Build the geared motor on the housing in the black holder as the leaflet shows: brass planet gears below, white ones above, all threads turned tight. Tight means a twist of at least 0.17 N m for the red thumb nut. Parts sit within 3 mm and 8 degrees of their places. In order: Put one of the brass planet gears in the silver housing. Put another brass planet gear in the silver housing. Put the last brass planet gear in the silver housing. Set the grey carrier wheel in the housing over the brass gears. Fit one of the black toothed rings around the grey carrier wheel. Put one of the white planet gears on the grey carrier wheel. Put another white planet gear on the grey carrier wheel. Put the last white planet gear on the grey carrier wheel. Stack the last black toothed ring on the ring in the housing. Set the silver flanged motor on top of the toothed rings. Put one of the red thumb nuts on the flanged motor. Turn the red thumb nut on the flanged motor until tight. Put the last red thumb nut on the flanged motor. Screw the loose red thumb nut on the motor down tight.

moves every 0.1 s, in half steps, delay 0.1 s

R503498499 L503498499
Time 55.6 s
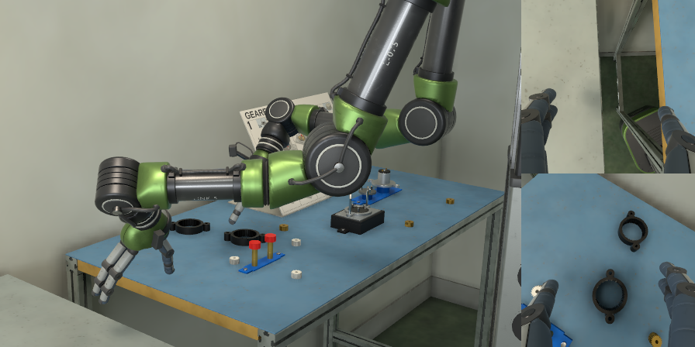C516 R487637676450586512502487599126t500425646i512574647m488574647e590578645 L446637565478594527572497569126t500575645i512426647m488426647e531572537

B500498495
B499493483
B497485466
B495478451
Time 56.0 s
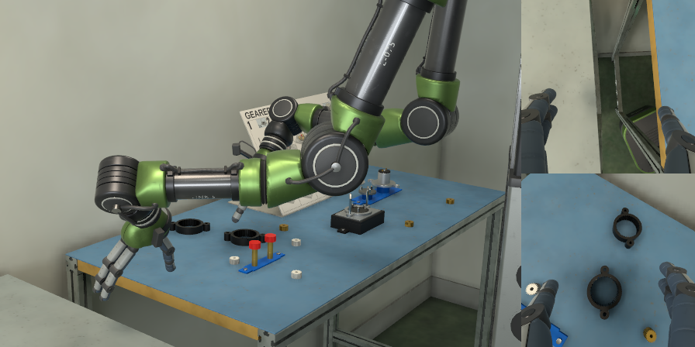C516 R490637680451586514505486599126t500425646i512574647m488574647e592578646 L446638571479594528574496567126t500575645i512426647m488426647e530572539

B494473439
B493471432
R503500502 B493470429
B493471432
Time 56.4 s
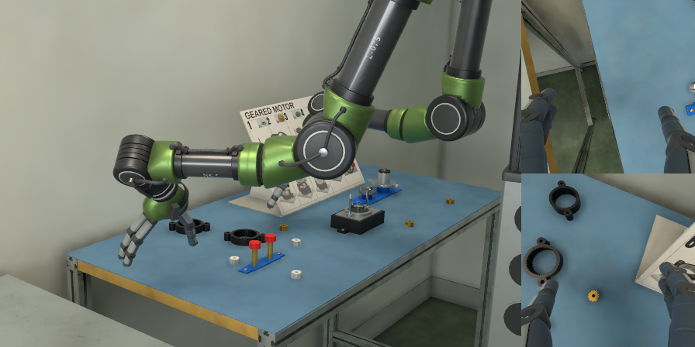C516 R516637709454586522523487597126t500425646i512574647m488574647e608578655 L453637610485594531585497553126t500575645i512426647m488426647e530573560

B494474439
B495479451
B497485466
B498493482
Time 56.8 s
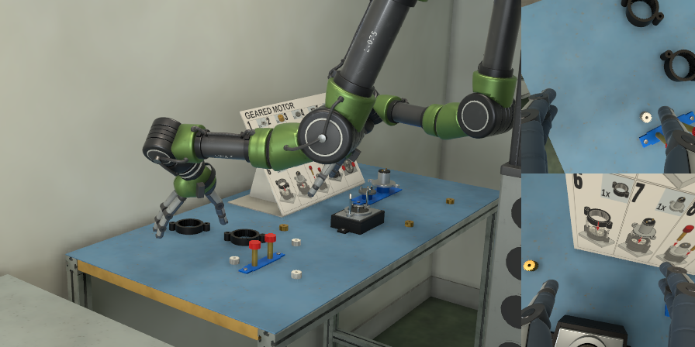C516 R544637730458586529538487592126t500425646i512574647m488574647e627578662 L465637643490594533593497538126t500575645i512426647m488426647e533572583

hold
hold
hold
hold
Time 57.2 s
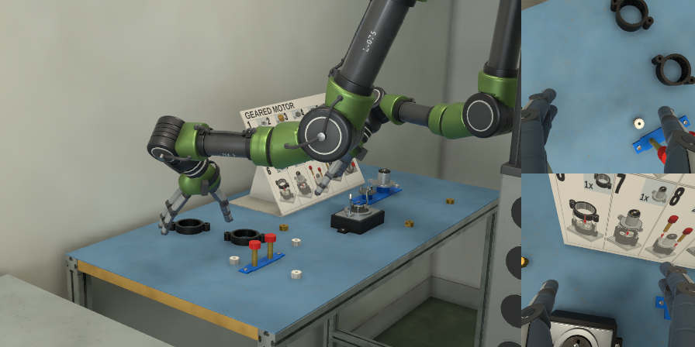C516 R547637731459586530540487591126t500425646i512574647m488574647e630578663 L466637646490594533593497536126t500575645i512426647m488426647e533572586

hold
hold
hold
hold
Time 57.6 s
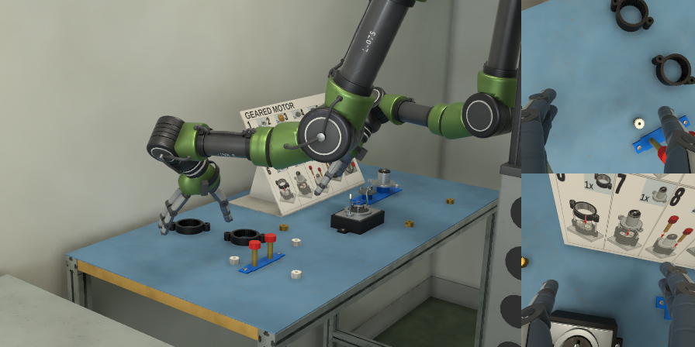C516 R547637732459586530540487591126t500425646i512574647m488574647e630578663 L466637646490594533593497536126t500575645i512426647m488426647e533572586

hold
hold
R501506498e499506502 L501506498e497506501
R503520499e499522502 L503520499e497520501
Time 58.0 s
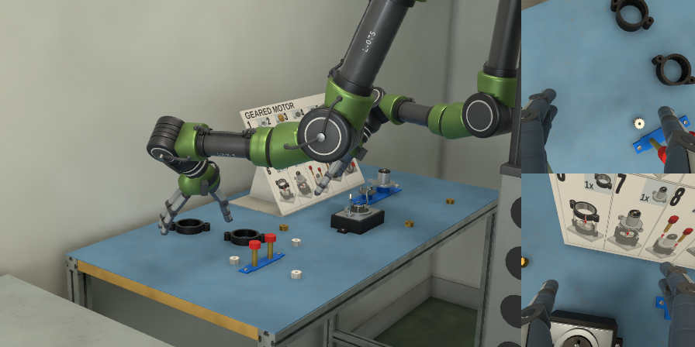C516 R547637731459586530540487591126t500425646i512574647m488574647e630578663 L466637645491594533593497536126t500575645i512426647m488426647e533572586

R503538499e499538502 L503538499e497538501
R503552499e499548502 L503550499e497548501
R500554500e499552502 L500554500e497550501
R500546500e499552502 L500546500e499550502
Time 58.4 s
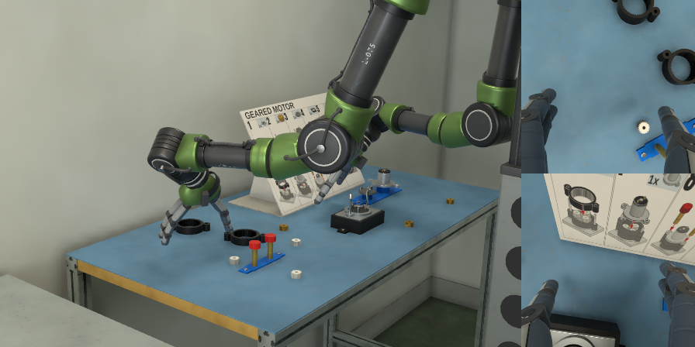C516 R547644731459586530540487591126t500425646i512574647m488574647e630583663 L466644645491594533593497536126t500575645i512426647m488426647e533578586

R501528498e499536502 L501528498e499536502
hold
hold
hold
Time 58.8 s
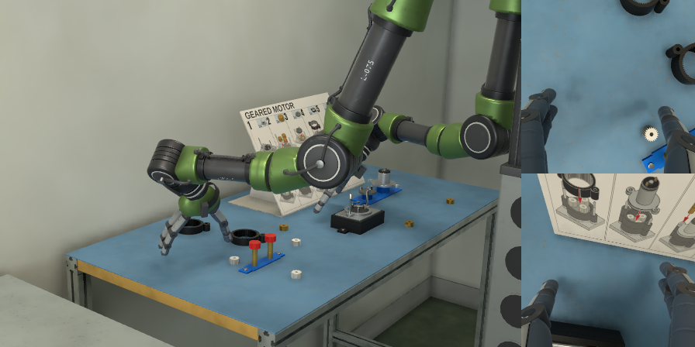C516 R546649731459586530540487591126t500425646i512574647m488574647e630590663 L466649645490594533593497536126t500575645i512426647m488426647e534585586

hold
hold
R500476500507488497500t500501500i500499500m500499500 L522498521503498507500t500498500i500502500m500502500
R503454499515476495500t500510500i500490500m500490500 L545496542509496512500t500490500i500510500m500510500
R503438499523466493500t500512500i500488500m500488500 L569496564515492521500t500488500i500512500m500512500
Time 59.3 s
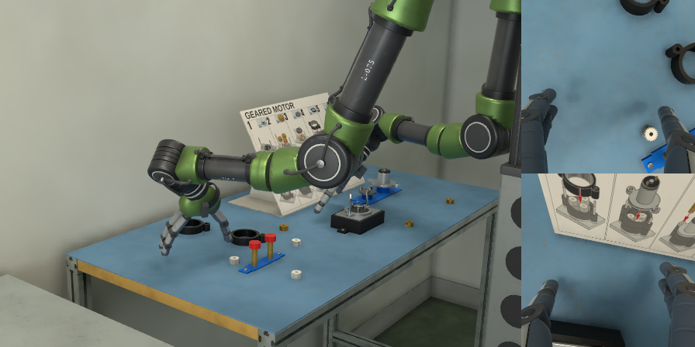C516 R547649731459586530539486591126t500425646i512573647m488573647e630590663 L467649646490594534593497536126t500575646i512427647m488427647e534585586

R504438498526464493500t500511499i500489499m500489499 L579494573524490526500t500489500i500511500m500511500
R504442498528464494500t500510499i500490499m500490499 L589496581529490525500t500489500i500511500m500511500
R505444496528464494500t500511500i500489500m500489500 L591494585530490521500t500489500i500511500m500511500
R509450496529464495500t500512500i500488500m500488500 L590494589519490507500t500489500i500511500m500511500
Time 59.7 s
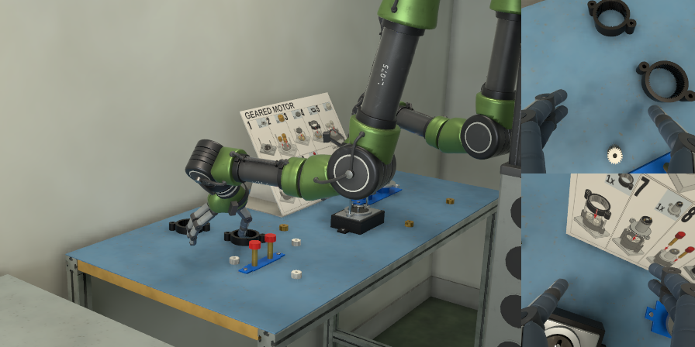C516 R547638731456583534518471594101t500440645i512558647m488558647e630590663 L479649659475587543591505541101t500560646i512441647m488441647e550589582

R511452493530464493500t500512500i500488500m500488500 L588494593506492494500t500489500i500511500m500511500
R517456492530464490500t500512500i500488500m500488500 L582492588490494482500t500489500i500511500m500511500
R521460489530464490500t500512500i500488500m500488500 L574492581478496475500t500489500i500511500m500511500
R526466488528466489500t500512500i500488500m500488500 L563492570470496472500t500489500i500512500m500512500
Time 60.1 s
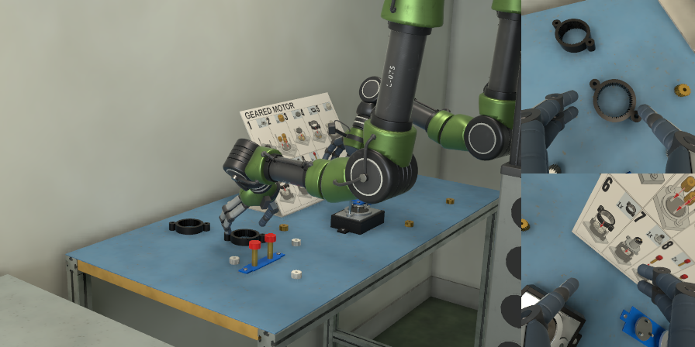C516 R548629730451578538496454589072t500455645i512544647m488544647e632590661 L494648674473584546589503546074t500546646i512455647m488455647e556590581

R530470486529466487500t500512500i500488500m500488500 L556494561466496472500t500488500i500512500m500512500
R534472483528468485500t500512500i500488500m500488500 L549494554464496475500t500488500i500512500m500512500
R535478482528466485500t500512500i500488500m500488500 L547494553463496477500t500487500i500513500m500513500
R536482480527466484500t500504499i500497499m500497499 L549492554462496478500t500496499i500503499m500503499
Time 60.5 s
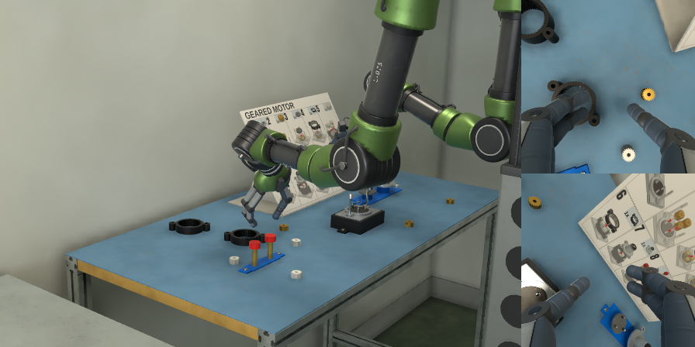C516 R553624728449575541475441577043t500469646i512530647m488530647e635590657 L505647686487595528587498549045t500532646i512469647m488469647e549587592

R538488481526466481500t500502500i500498500m500498500 L551494555462496481500t500492497i500507498m500507498
R538492481527468479500t500503500i500498500m500498500 L547494550469496485500t500497499i500502499m500502499
R539496482525468478500t500508498i500494499m500494499 L538494540479498489500t500493499i500505499m500505499
R538496481524468477500t500501500i500499500m500499500 L526496523487498494500t500491498i500507499m500507499
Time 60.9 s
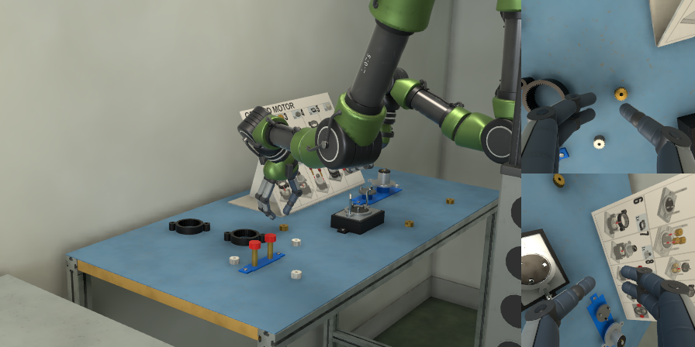C516 R560621726448574543454434559031t500476645i512524646m488524646e639590653 L514647695497600505586500551028t500523644i512477646m488477646e543581608

R538498481522468476500t500505499i500496499m500496499 Lt500501501i500501501m500501501
R536498480520468475500t500498501i500500501m500500501 L503498499t500500501i500501501m500501501
R536500480519466474500 Lt500505502i500497501m500497501
R536500480518466471500
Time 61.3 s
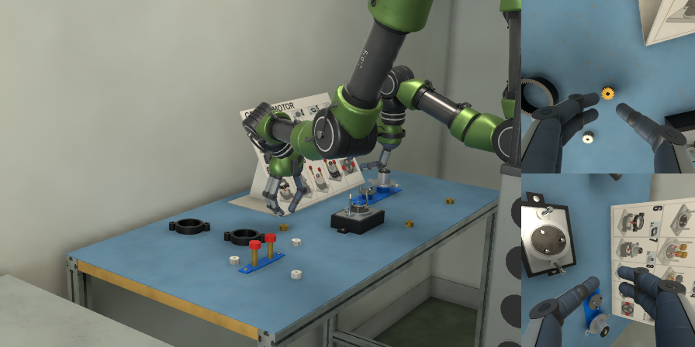C516 R565621723450575543437435541023t500480645i512521646m488521646e644589649 L517646698500600499585501552021t500519644i512481646m488481646e542579613

R537504483516466470500
R534504483514466471500
R534506483511466471500
R534508483509466470500
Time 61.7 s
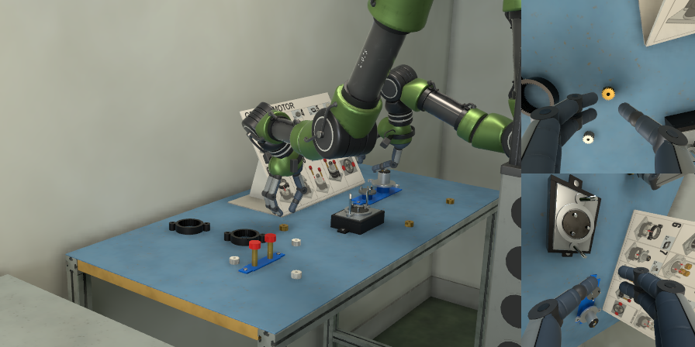C516 R572622720455580540418445517026t500478645i512521647m488521647e648589647 L517646698500600499585501552026t500522645i512478646m488478646e542579613

R534510483507466469500
R534512483507466469500
R532514482505466470500
R531516484502464471500
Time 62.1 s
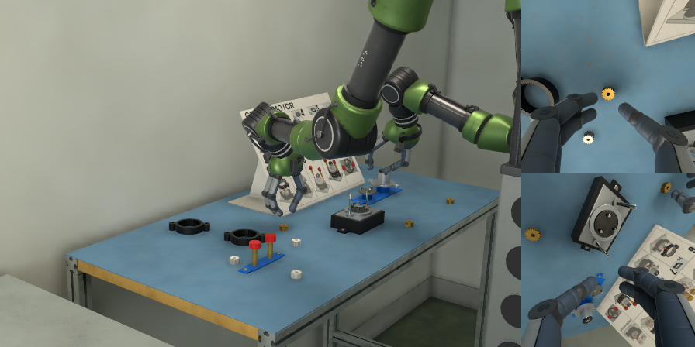C516 R578624717462586535408461496026t500478645i512521647m488521647e650588646 L517646698500600499585500552026t500522645i512478646m488478646e542579613

R528518485499464471500
R529522487499464471500
R527524486496464472500
R527526486495464471500
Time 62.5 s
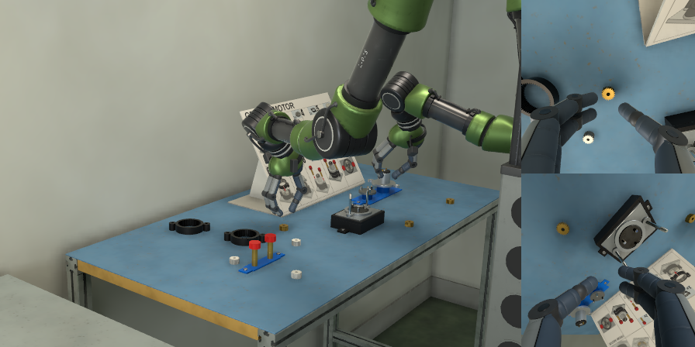C516 R584627714471591528406478476026t500478645i512521647m488521647e653587645 L517646698500600499585500552026t500522645i512478646m488478646e542579613

R526526488494462472500
R526530488493462474500
R524532489490462475500
R524534489489462476500
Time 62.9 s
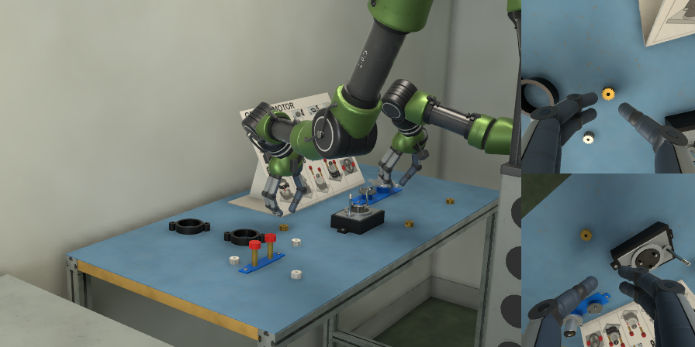C516 R588632712481596519411492455026t500478645i512521647m488521647e654587644 L517646698500600499585500552026t500522645i512478646m488478646e542579613

R524536489486462477500
R525540487487462480500
R525542487487462480500
R525542487489464484500
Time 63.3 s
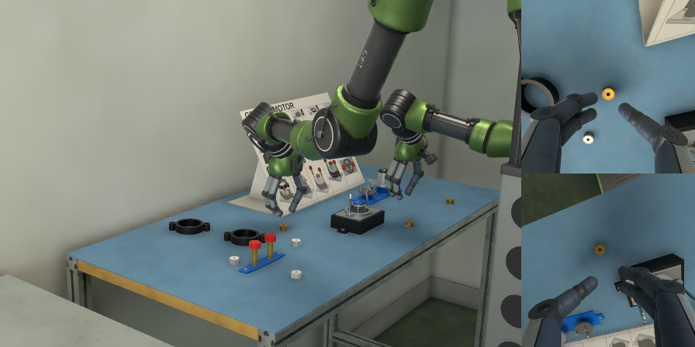C516 R593639710492599508423499436026t500478645i512521647m488521647e654587644 L517646698500600499585500552026t500522645i512478646m488478646e542579613

R524536489490470486500
R517524492493480493500
hold
hold
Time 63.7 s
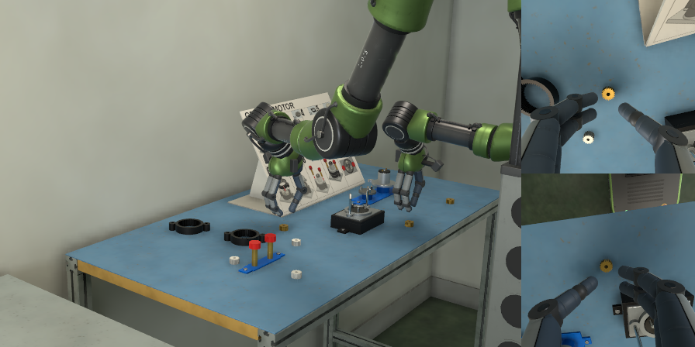C516 R597646708500600500437500423026t500478645i512521647m488521647e655587643 L517646698500600499585500552026t500522645i512478646m488478646e542579613

hold
hold
hold
R502498497 L502498497
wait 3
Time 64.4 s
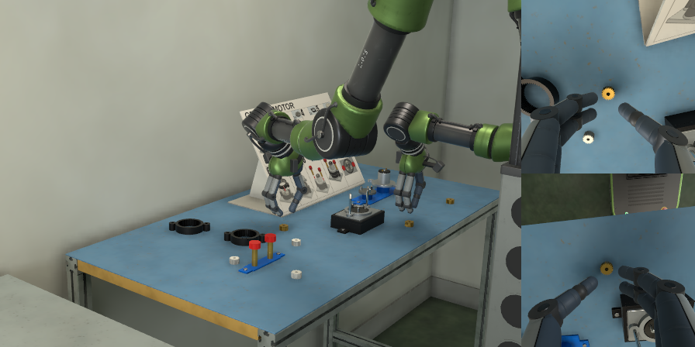C516 R597646708500600500438500422026t500478645i512521647m488521647e655586642 L517646698500600499585500552026t500522645i512478646m488478646e542579613

hold
R502522501t500501500i500498500m500498500
R502546504t500505499i500495499m500495499
R504558505t500502499i500498499m500498499
R503554502t500505499i500495499m500495499
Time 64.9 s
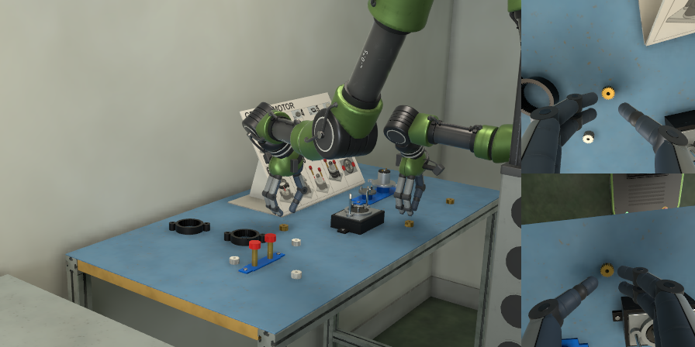C516 R597649708500600500438500422023t500479645i512520647m488520647e655587642 L517646698500600499585500552026t500522645i512478646m488478646e542579613

R503536499t500503501i500496501m500496501
R501520498
Rt500503501i500496500m500496500
Rt500505500i500494500m500494500
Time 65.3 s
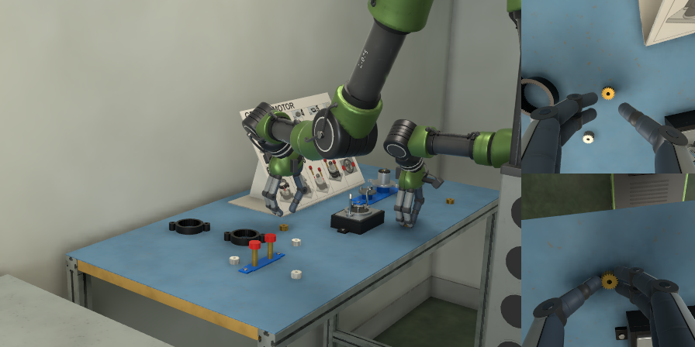C516 R598657709500600500438500422015t500483645i512515647m488515647e654587643 L517646698500600499585500552026t500522645i512478646m488478646e542579613

Rt500501500
Rt500504499i500498499m500498499
Rt500509496i500494497m500495497
Rt500514494i500491496m500492496
